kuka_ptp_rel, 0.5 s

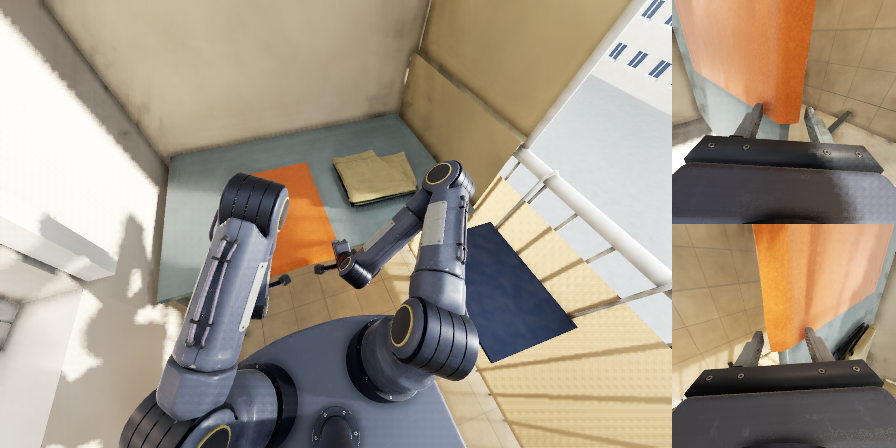R joints 32 74 28 133 16 -75 35, 423 -152 778, 69 0 -72, 72 0 69, 60. L joints -40 77 -30 132 13 -55 112, 422 120 779, 69 0 -72, -72 0 -69, 60. Torso joints 540. Base. Camera 41 -23 1542, 54 -17 -83, -31 -95 0

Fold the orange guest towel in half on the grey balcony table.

R: PTP_REL {A1 -0.25, A2 -0.54, A3 0.35, A4 -1.19, A5 0.61, A6 1.34, A7 -0.39}
R: GRIP(35.6)
L: PTP_REL {A1 0.53, A2 -0.49, A3 -0.39, A4 -1.06, A5 -0.56, A6 0.95, A7 -0.49}
L: GRIP(36.0)
